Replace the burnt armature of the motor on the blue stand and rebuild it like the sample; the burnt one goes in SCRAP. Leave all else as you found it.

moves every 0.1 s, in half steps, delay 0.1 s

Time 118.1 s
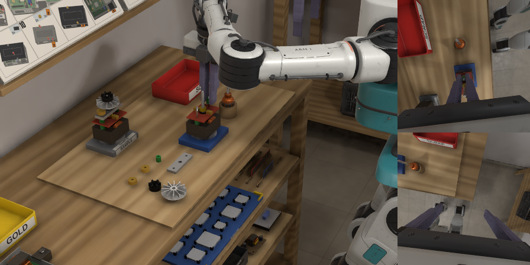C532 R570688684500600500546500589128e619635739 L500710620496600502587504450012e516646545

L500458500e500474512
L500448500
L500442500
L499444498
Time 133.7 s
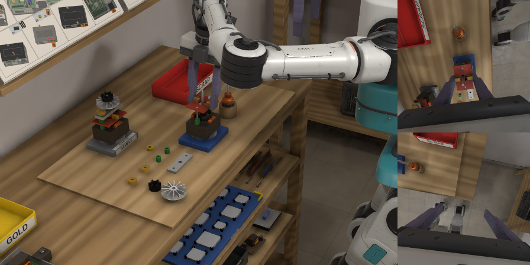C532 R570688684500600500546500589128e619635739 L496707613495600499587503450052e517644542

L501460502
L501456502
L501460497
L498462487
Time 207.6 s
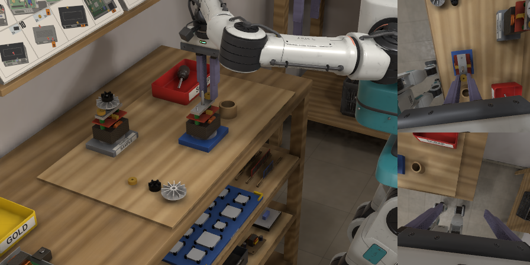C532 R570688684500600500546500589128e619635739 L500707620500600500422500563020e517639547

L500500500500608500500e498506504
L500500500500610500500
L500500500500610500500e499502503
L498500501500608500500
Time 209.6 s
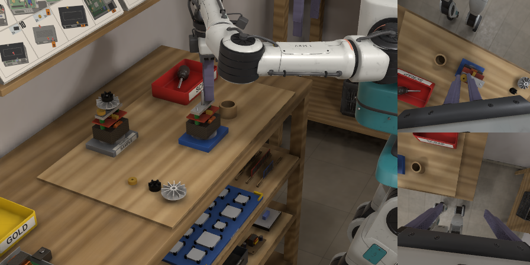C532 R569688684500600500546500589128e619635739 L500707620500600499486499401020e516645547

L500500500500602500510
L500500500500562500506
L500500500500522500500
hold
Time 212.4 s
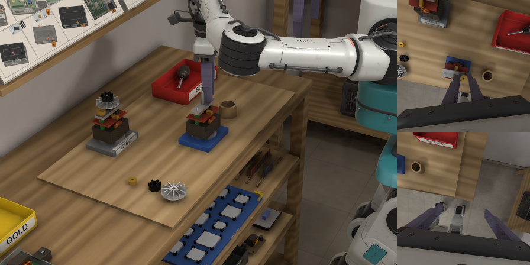C532 R570688684500600500546500589128e619635739 L500707620499600500496500600026e517640547

L500500500500392500500
L500500500502392499500
L500500500502394499500e502492499
L500500500500394500500
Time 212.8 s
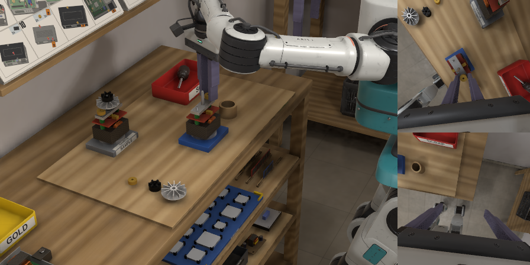C532 R570688684500600500546500589128e619635739 L500707620500600500424500565026e517638547

L500500500500402500500
L500502500500438500500
L500500500
hold
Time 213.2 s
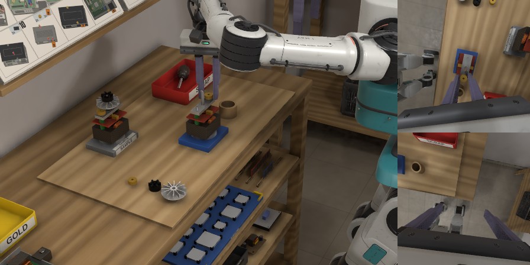C532 R569688684500600500546500589128e619635739 L500707620500600500401500513026e517638547

L500500500500500500485
hold
hold
hold
hold
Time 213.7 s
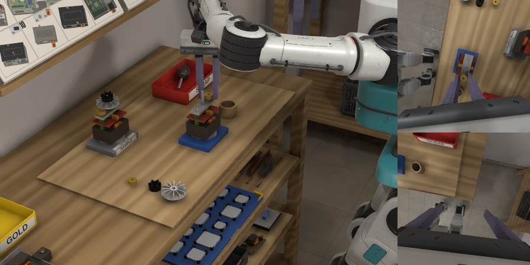C532 R570688684500600500546500589128e619635739 L500707620500600500401500513020e517638547

hold
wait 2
L500500500500548500500e500498500
L500500500500594500500
L500500500500608500500
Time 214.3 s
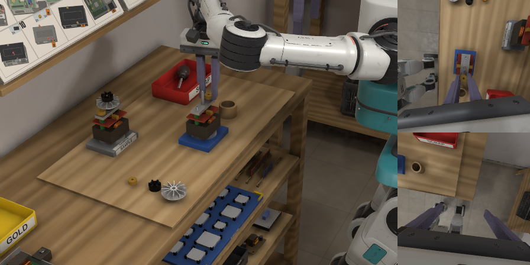C532 R569688684500600500546500589128e619635739 L500707620500600500411500546020e517638547

L500500500500608500500e498508501
L500500500500608500500
L498500501500608500500e500502500
L498500501500610500500
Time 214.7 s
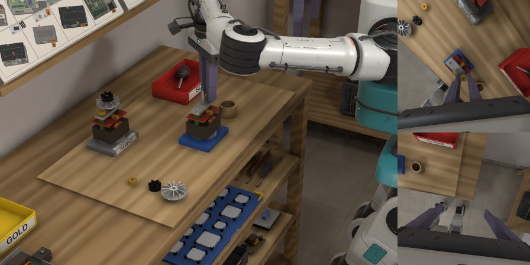C532 R570688684500600500546500589128e619635739 L500707620500600500474500597020e517640547

L498500501500610500500
L498500501500608500500
L498500501500608500500e500500500
L498498501500610500500
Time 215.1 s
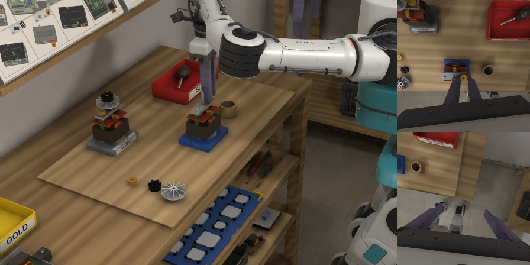C532 R570688684500600500546500589128e619635739 L500707620500600500555500584020e516641547

L498498501500610500500
L498498501500608500500
L499498503500608500500e500500500
L499498503502610499500
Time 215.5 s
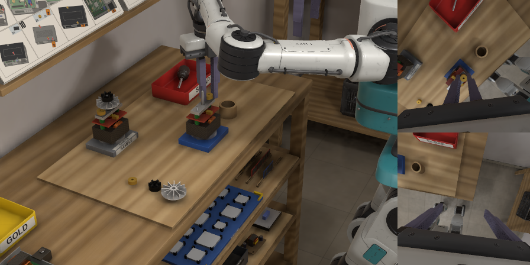C532 R569688684500600500546500589128e619635739 L500708620500600499599500516020e516642547

L499498503502610499500
L499498503500608500500
L499498503500608500500e500500500
L501498502502610499500
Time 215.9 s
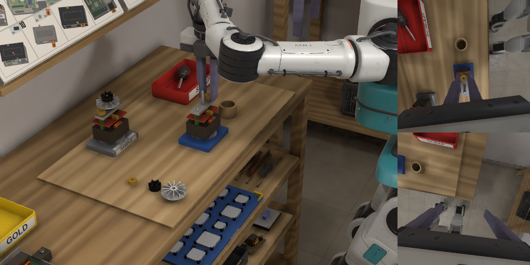C532 R569688684500600500546500589128e619635739 L500708620500600499578500437020e516644547

L501498502502610499500
L501498502500610500500e500500500
L501498502500610500500
L501498502500608500500
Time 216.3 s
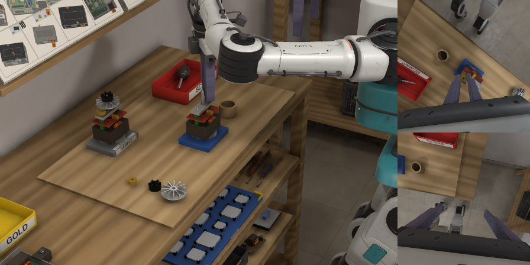C532 R569688684500600500546500589128e619635739 L500708620500600499505499400020e516644547

L501498502500608500500
L501498502502610499500e501500497
L500498500500602500510
L500498500500562500505
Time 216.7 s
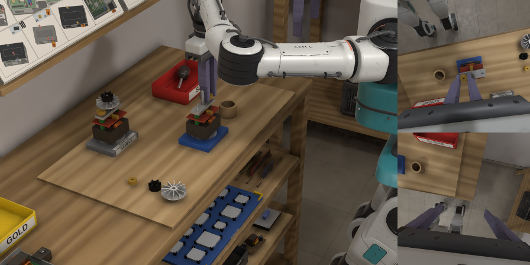C532 R569688684500600500546500589128e619635739 L500708620500600500431500427020e516645547

L500498500500522500500
hold
hold
hold
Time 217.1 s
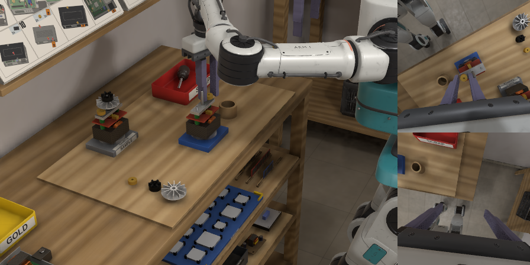C532 R570688684500600500546500589128e619635739 L500707620500600500424500435025e516645547

L500502500500492500500
L500502500500452500500
L502502499500412500500
L500500500500396500500e500496500
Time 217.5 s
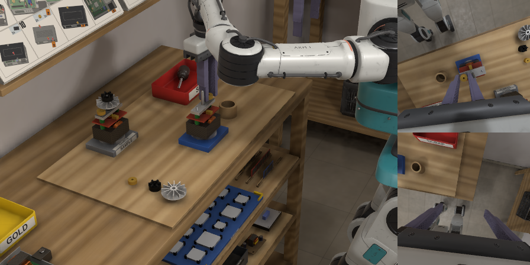C532 R570688684500600500546500589128e619635739 L500708620500600500452500413025e516646547

L500500500500392500500
L500500500500390500500e502490499
L500502500500392500500
L500498500500392500500
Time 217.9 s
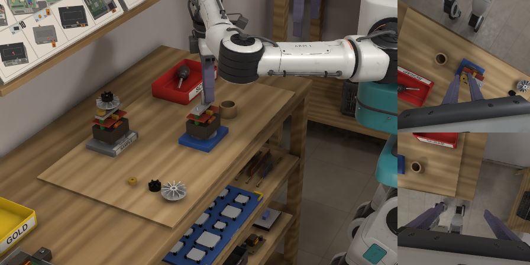C532 R570688684500600500546500589128e619635739 L500708620500600500532500405025e516644547

L500500500500392500500
L500500500500392500500e502490499
L500500500500390500500
L500498500500390500500
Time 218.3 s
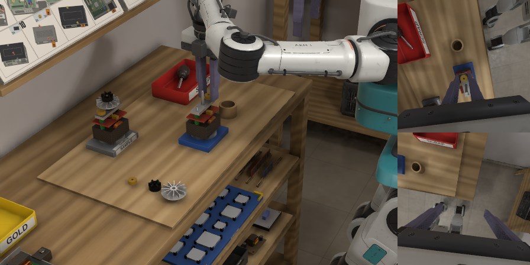C532 R570688684500600500546500589128e619635739 L500707620500600500592500460025e516643547

L500500500500392500500
L500502500500392500500e500494500
L500502500500392500500
L500500500500392500500
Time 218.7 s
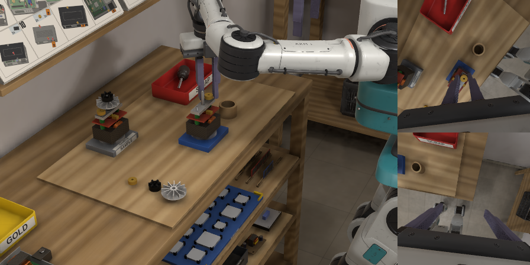C532 R569688684500600500546500589128e619635739 L500708620500600500591500541025e516642547

L502500499500392500500e502492499
L500500500500392500500
L500498500500392500500
L500500500500390500500e502492499
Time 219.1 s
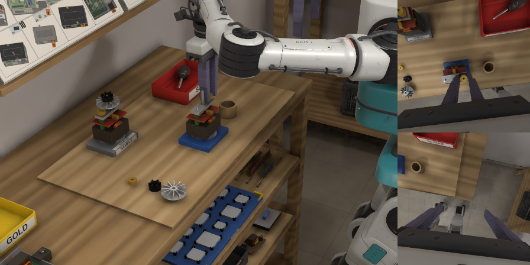C532 R570688684500600500546500589128e619635739 L500708620500600500532500595025e516641547

L500500500500390500500
L501500502500392500500
L500500500500392500500e502492499
L500500500500392500500
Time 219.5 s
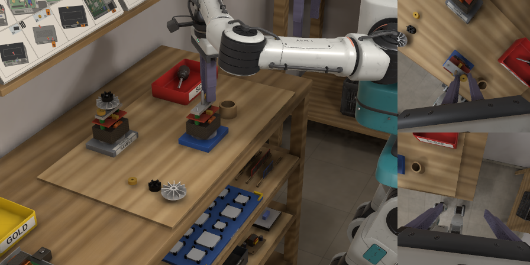C532 R569688684500600500546500589128e619635739 L500708620500600499451500587025e517639547

L500498500501392502500
L500500500501392502500e502490499
L499500498500398500500
L500500500500438500500
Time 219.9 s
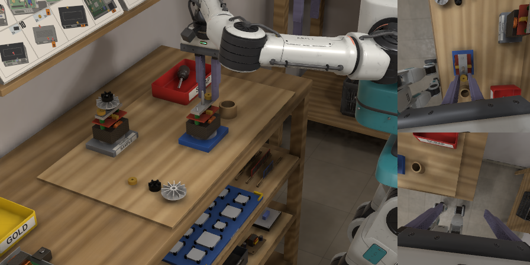C532 R569688684500600500546500589128e619635739 L500707620500600500403500524025e517638547

L500502500500478500500
L500500500
L500500500500502500485
hold
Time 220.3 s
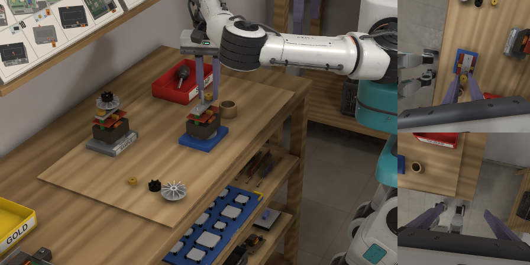C532 R570688684500600500546500589128e619635739 L500708620500600500401500515025e517638547

hold
hold
hold
hold
L500500500500546500500
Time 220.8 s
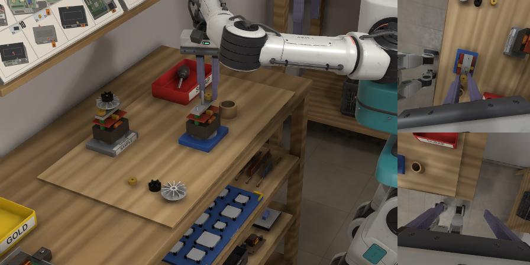C532 R570688684500600500546500589128e619635739 L500708620500600500401500516021e517638547

L500500500500592500500e501502497
L500500500500608500500
L500500500500608500500
L500500500500608500500
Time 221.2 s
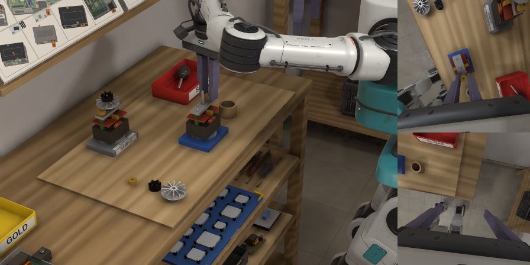C532 R570688684500600500546500589128e619635739 L500708620500600500439500579021e517639547

L500500500500608500500e498506501
L498500501500610500500
L498500501499610498500e500502500
L498500501499608498500
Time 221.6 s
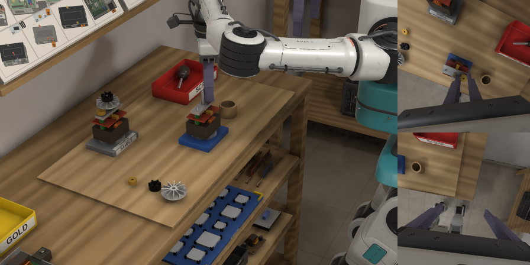C532 R570688684500600500546500589128e619635739 L500708620500600500518500598021e516641547

L498500501500608500500
L498500501501610502500e499506498
L498500501500610500500
L498500501500608500500
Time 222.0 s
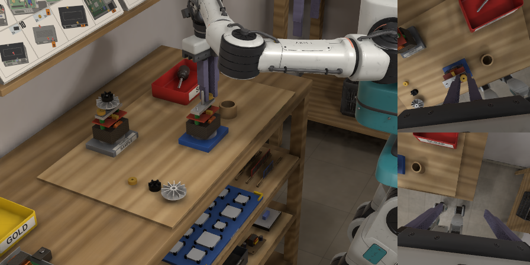C532 R570688684500600500546500589128e619635739 L500708620500600500585500552021e516642547

L498498501500608500500e500502500
L499498503500610500500
L499498503502610499500
L501498502502610499500e501502497
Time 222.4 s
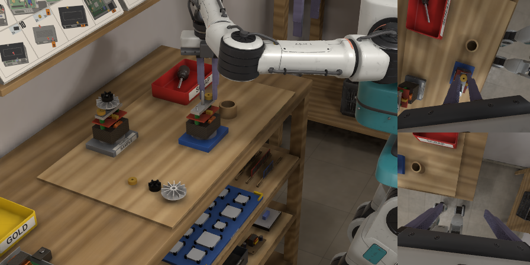C532 R570688684500600500546500589128e619635739 L500708620500600500596500472021e516644547

L501498502500608500500
L501498502500608500500
L501498502500610500500e500500500
L501498502500610500500
